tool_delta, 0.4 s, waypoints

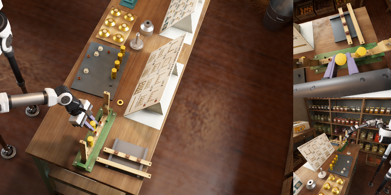R -65 1461 645, 53 82 -19, -34 0 -94, 24. Base. Camera 2404, 10 87 48, 99 -12 0

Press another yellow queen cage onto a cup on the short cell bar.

R508500512500500500491 B500500500
